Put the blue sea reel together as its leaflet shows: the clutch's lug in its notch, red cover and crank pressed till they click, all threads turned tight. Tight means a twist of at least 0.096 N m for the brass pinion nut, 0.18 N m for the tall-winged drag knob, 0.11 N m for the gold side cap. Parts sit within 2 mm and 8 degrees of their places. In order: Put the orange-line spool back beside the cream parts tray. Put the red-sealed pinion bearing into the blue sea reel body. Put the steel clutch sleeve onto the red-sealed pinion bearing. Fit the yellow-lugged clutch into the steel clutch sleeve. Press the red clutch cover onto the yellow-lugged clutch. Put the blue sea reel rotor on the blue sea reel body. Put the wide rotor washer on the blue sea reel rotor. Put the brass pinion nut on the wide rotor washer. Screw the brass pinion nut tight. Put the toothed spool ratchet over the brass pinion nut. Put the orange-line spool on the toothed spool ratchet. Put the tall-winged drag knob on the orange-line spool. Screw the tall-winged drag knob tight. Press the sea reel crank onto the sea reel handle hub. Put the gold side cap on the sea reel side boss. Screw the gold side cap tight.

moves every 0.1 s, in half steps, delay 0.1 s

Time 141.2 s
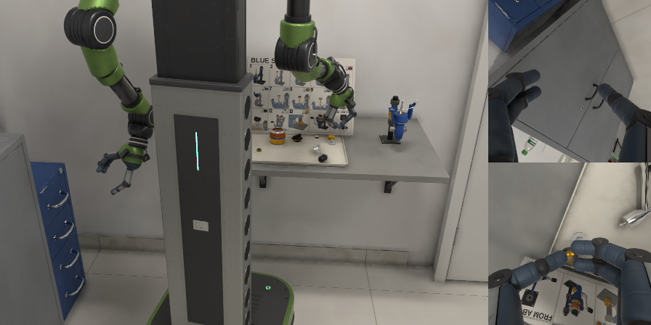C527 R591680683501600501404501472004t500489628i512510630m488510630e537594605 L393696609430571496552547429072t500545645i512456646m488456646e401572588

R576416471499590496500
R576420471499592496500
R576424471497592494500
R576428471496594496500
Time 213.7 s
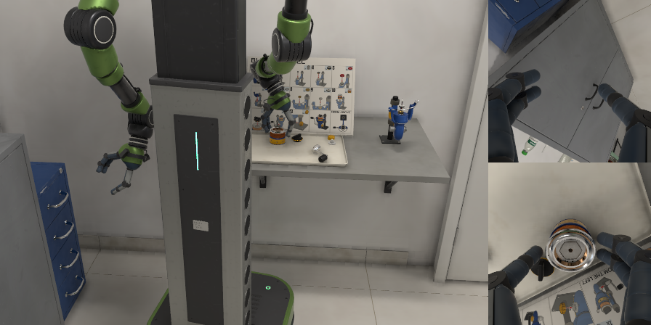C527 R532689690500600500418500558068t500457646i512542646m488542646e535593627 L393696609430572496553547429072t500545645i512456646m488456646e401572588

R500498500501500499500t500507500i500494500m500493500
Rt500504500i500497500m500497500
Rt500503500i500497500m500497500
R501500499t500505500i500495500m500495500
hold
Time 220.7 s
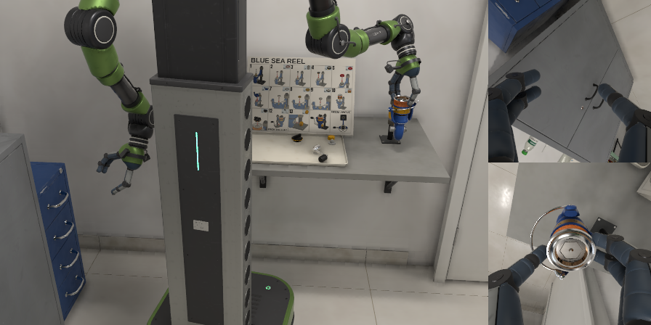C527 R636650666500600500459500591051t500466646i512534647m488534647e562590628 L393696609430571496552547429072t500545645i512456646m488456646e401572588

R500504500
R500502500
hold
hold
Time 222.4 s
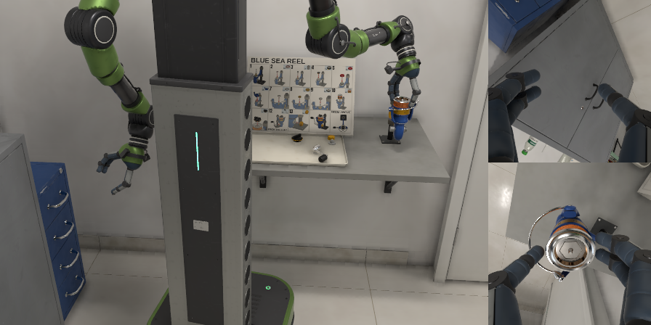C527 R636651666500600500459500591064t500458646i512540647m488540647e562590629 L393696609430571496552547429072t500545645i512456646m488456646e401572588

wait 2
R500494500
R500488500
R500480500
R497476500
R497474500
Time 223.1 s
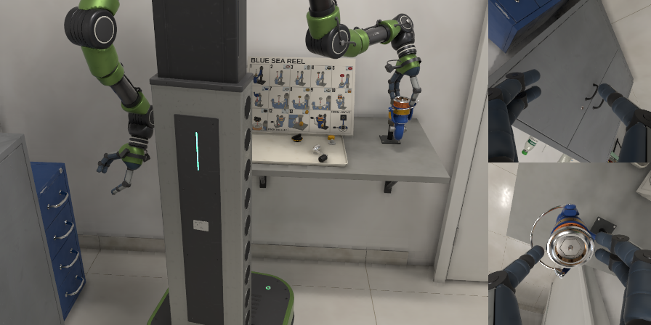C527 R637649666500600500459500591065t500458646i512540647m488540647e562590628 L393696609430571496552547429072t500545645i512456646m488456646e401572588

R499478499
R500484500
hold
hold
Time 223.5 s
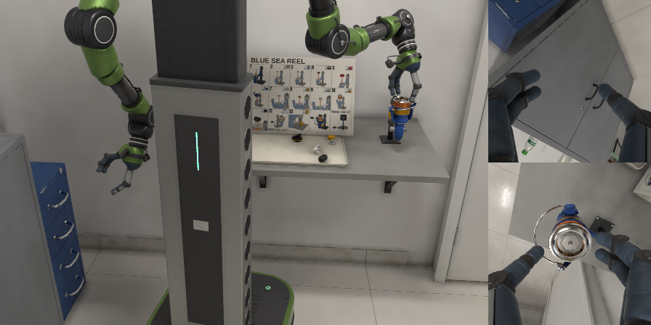C527 R636646666500600500459500591065t500458646i512540647m488540647e562590628 L393696609430571496552547429072t500545645i512456646m488456646e401572588

hold
R490484501t500504500i500496500m500496500
R479472506500498500500t500512500i500488500m500488500
R450472513500496500500t500512500i500488500m500488500
R420484525501494501500t500512500i500488500m500488500
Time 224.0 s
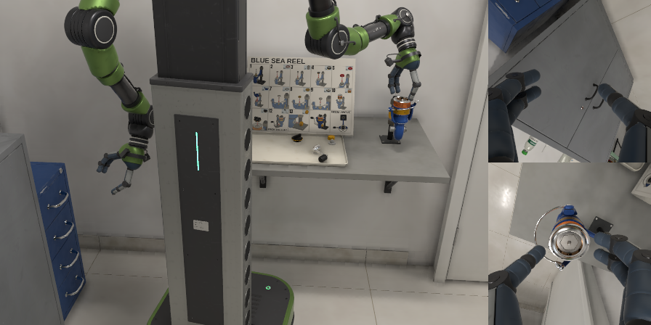C527 R635643667500600500458500591051t500465646i512534647m488534647e560591628 L393696609430571496552547429072t500545645i512456646m488456646e401572588

R387506533503492500500t500513500i500488500m500488500
R364524541503490500500t500504499i500497499m500497499
R354542545503486500500t500515495i500489497m500489497
R352552546503484500500t500504500i500495500m500495500
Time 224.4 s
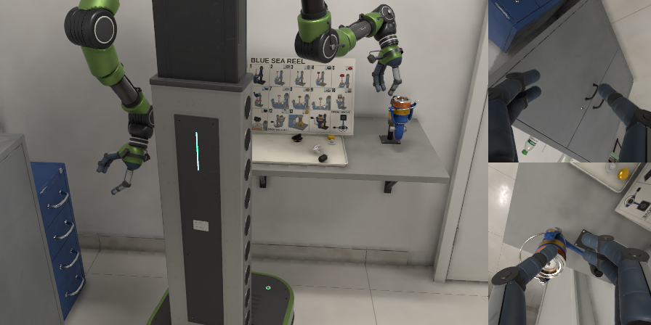C527 R616644673501600501454499589029t500477645i512523646m488523646e549593622 L393696609430571496552547429072t500545645i512456646m488456646e401572588

R354562545501484501500t500512497i500491498m500491498
R357568545501484501500t500498502i500501501m500501501
R358574543501484501500t500505499i500496499m500496499
R361578544500484503500t500495502i500502501m500502501
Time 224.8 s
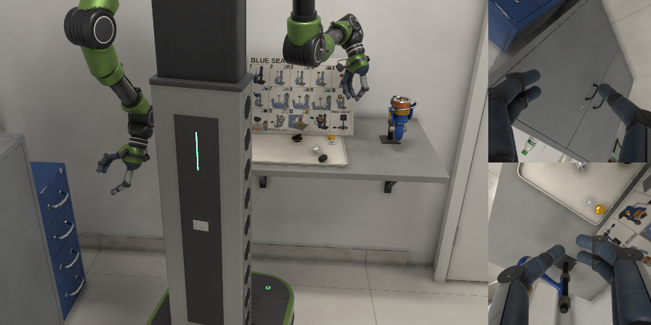C527 R591655680501600502446499584015t500485644i512517645m488517645e542594617 L393696609430571496553547429072t500545645i512456646m488456646e401572588

R362582545500484503500i500501501m500501501
R366586544499486501500
R375586541499486501500
R385586538500488503500
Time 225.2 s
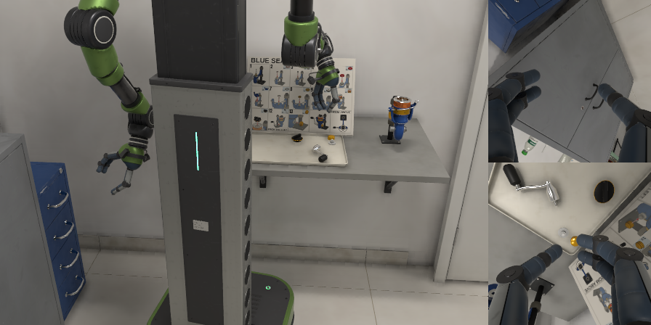C527 R569668687501600501439500579019t500482645i512517646m488518646e541594619 L393696609430572496553547429072t500545645i512456646m488456646e401572588

R404578531500490503500
R425570525500492503500
R453556516
R473544509
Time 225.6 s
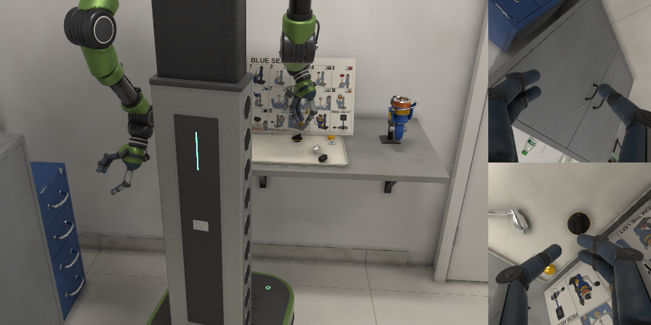C527 R553681692501600500434500575019t500481645i512518646m488518646e539593626 L393696609430572496553547429072t500545645i512456646m488456646e401572588

hold
R496512501
R500504500
hold
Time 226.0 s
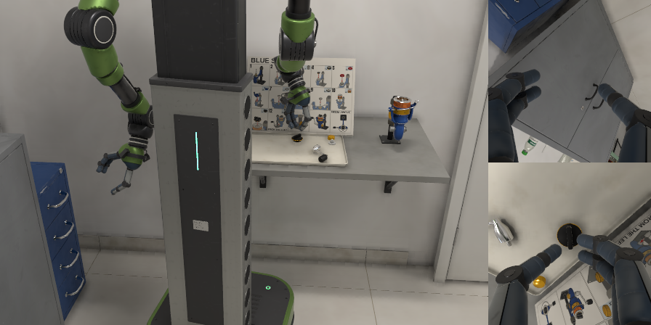C527 R551686693500600500434500575019t500481645i512518646m488518646e539593628 L393696609430572496553547429072t500545645i512456646m488456646e401572588

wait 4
R503500500
hold
hold
hold
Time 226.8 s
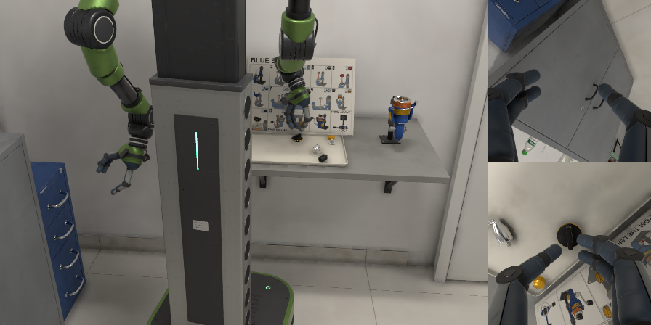C527 R551686693500600500434500575019t500481645i512518646m488518646e539593628 L393696609430572496553547429072t500545645i512456646m488456646e401572588

R501514499
R500528497500502500500
R499536499
R499536499
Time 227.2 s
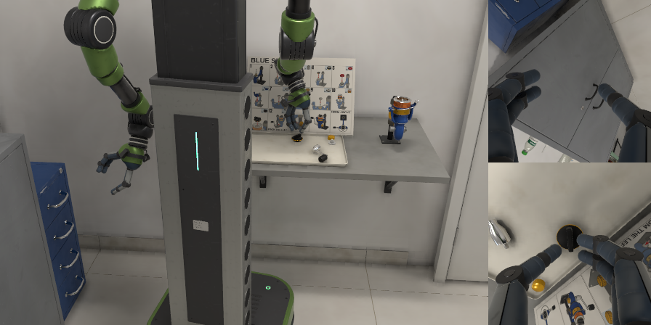C527 R551689693500600500434500575019t500481645i512518646m488518646e539592630 L393696609430572496553547429072t500545645i512456646m488456646e401572588

R500528500
R501520499
hold
hold
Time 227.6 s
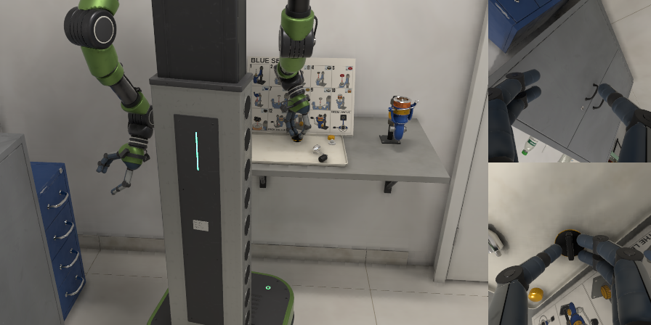C527 R551693693500600500434500576019t500481645i512518646m488518646e539592633 L393696609430572496553547429072t500545645i512456646m488456646e401572588

R500500500
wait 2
Rt500504500i500496500m500496500
R500500500500502500500
Rt500505500i500496500m500496500
Rt500505500i500496500m500496500
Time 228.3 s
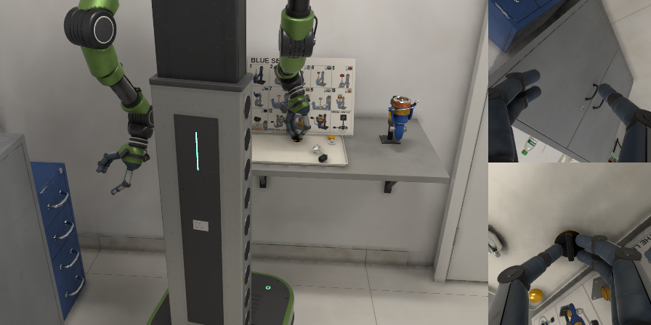C527 R551694693500600500435500576012t500485645i512514646m488514646e539592633 L393696609430572496553547429072t500545645i512456646m488456646e401572588

Rt500504500i500496500m500496500
Rt500505500i500496500m500496500
Rt500505500i500495500m500495500
Rt500501500i500499500m500499500
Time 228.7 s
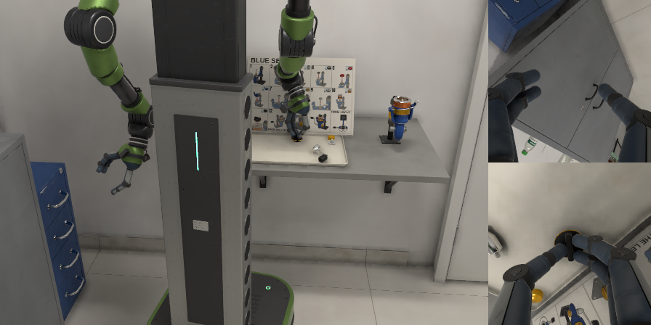C527 R551693693500600500435500576005t500489646i512511647m488511647e539592633 L393696609430572496553547429072t500545645i512456646m488456646e401572588

Rt500504498i500497499m500497499
Rt500507496i500495497m500495497
hold
Rt500508497i500493498m500493498
hold
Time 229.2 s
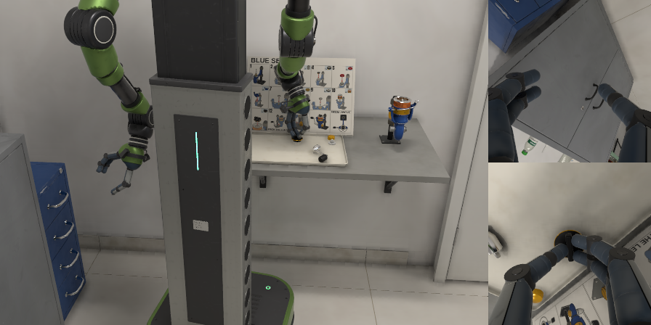C527 R551694693500600500435500576004t500490645i512511646m488511646e539592633 L393696609430572496553547429072t500545645i512456646m488456646e401572588

Rm500493498
hold
hold
R501492499
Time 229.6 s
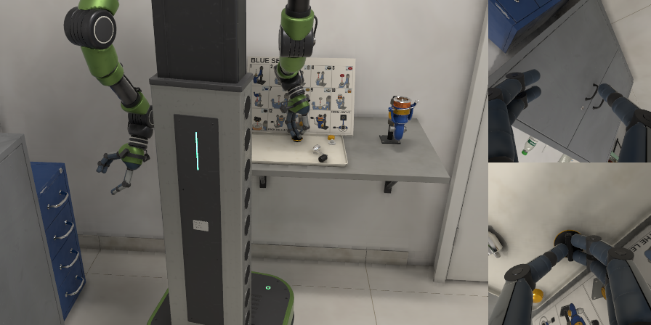C527 R551694693500600500435500576004t500490645i512510647m488510647e539592633 L393696609430572496553547429072t500545645i512456646m488456646e401572588

R501482499
R504470499500498500500
R512460495500496500500
R530446489500490500500
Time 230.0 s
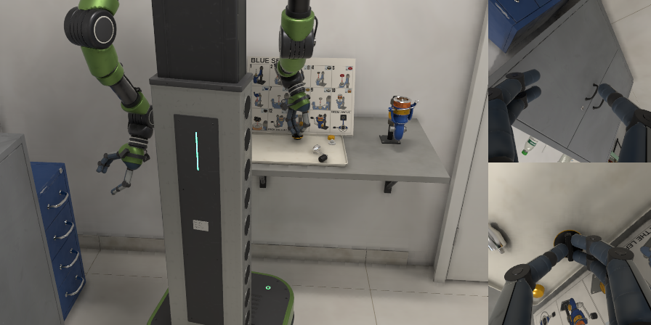C527 R551689693500600500434500575004t500490645i512510647m488510647e539592630 L393696609430571496553547429072t500545645i512456646m488456646e401572588

R552434480500484500500
R579422471501474499500
R598414465501468499500
R609410459501462499500
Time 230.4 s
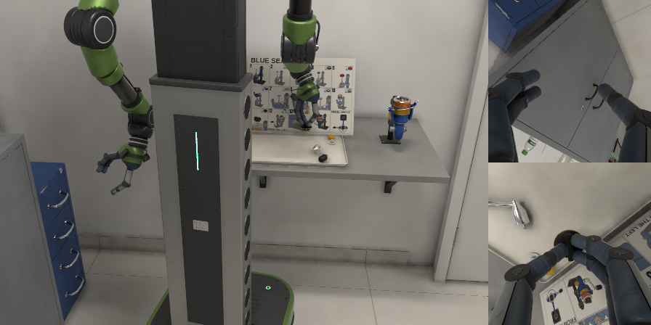C527 R562677689499600501425499567003t500490645i512510647m488510647e540594619 L393696609430571496553547429072t500545645i512456646m488456646e401572588

R616410458500458497500
R618412457500454497500
R621414457500452497500
R622416459500450497500
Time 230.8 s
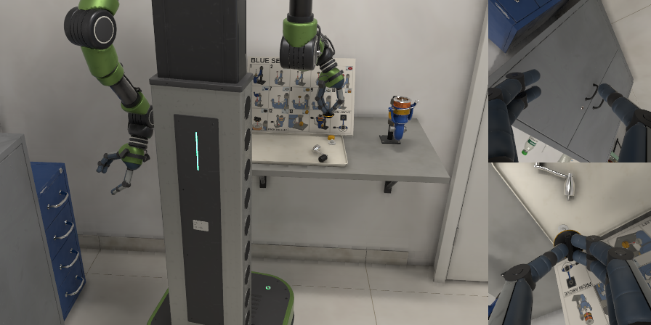C527 R582663683499600501411498546003t500490645i512510647m488510647e539595609 L393696609430571496552547429072t500545645i512456646m488456646e401572588

R625418459499450496500
R626420460499450496500
R628422459499452496500
R631426459499454496500
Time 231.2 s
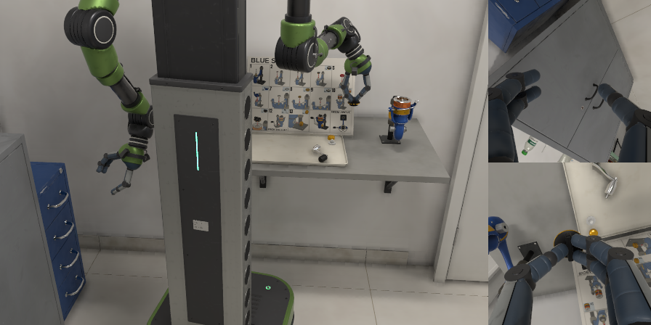C527 R602649676499600501402499519003t500490645i512510647m488510647e537595608 L393696609430571496553547429072t500545645i512456646m488456646e401572588

R632430460499456496500
R629440460499460499500
R623452463499464499500
R606476468499472499500
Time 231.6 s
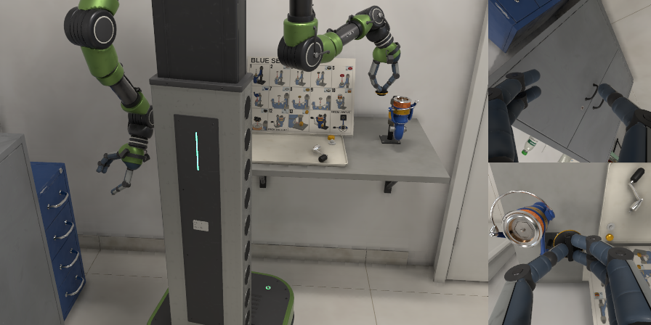C527 R624639670499600500400499495003t500490645i512510647m488510647e542595613 L393696609430571496552547429072t500545645i512456646m488456646e401572588

R587498474500478497500
R557514483500486497500
R530522491500492497500
R510518496
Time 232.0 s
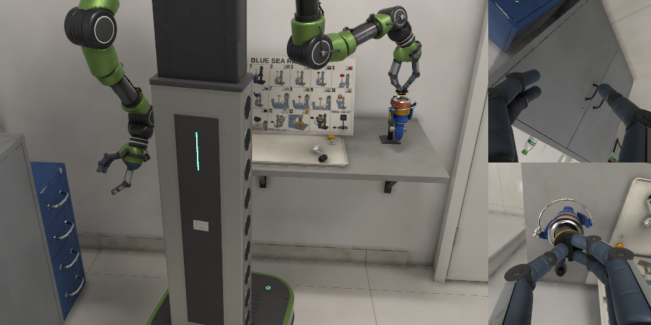C527 R636640667500600500401500485003t500490645i512510647m488510647e548594616 L393696609430571496552547429072t500545645i512456646m488456646e401572588

hold
hold
hold
hold
hold
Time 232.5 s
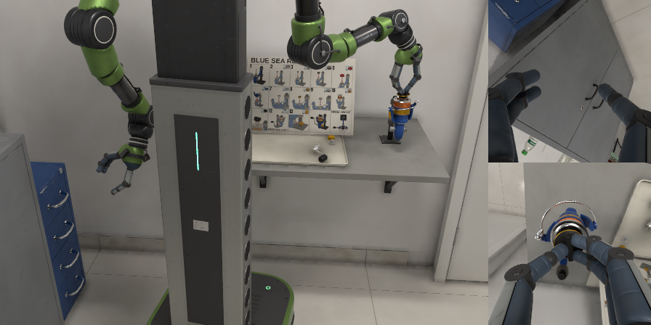C527 R636641667500600500401500485003t500490645i512510647m488510647e547594616 L393696609430571496552547429072t500545645i512456646m488456646e401572588

R500500500498498504500
R500500500498498507500
R501500501497500508500
R503502500497500508500
R501506499498500507500
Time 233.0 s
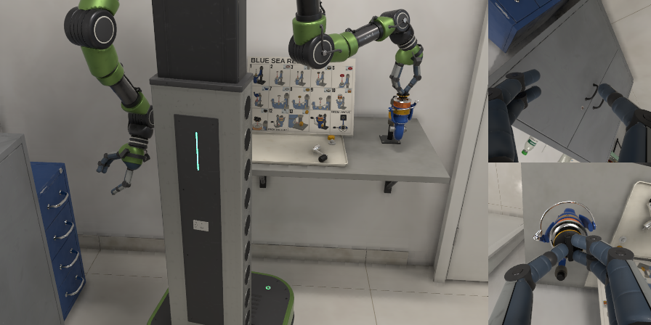C527 R636641667497600499401497484003t500490645i512510647m488510647e550594617 L393696609430571496552547429072t500545645i512456646m488456646e401572588

R499508499
R500510500
R500508500
R500508500t500507497i500493496
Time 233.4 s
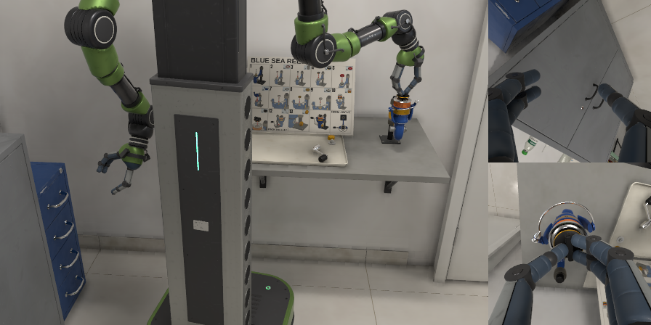C527 R636643667494600498401494484003t500490645i512510647m488510647e550594618 L393696609430571496552547429072t500545645i512456646m488456646e401572588

hold
R499506499
hold
R499504499
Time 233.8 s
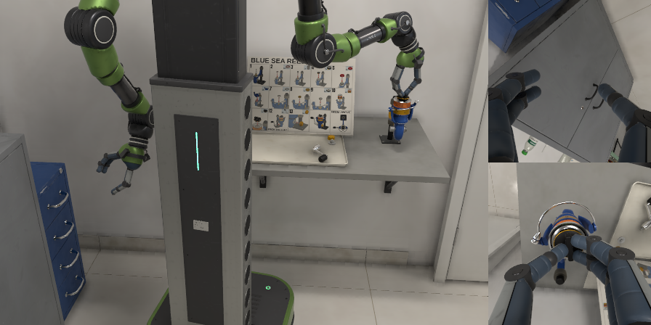C527 R636644667494600498401494484003t500490645i512510646m488510647e550594618 L393696609430571496552547429072t500545645i512456646m488456646e401572588

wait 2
R499500501
hold
Rt500503499i500497499m500497499
R500498500t500501500i500499500m500499500
Rt500498500i500502500m500502500
R500496500t500497500i500503500m500503500
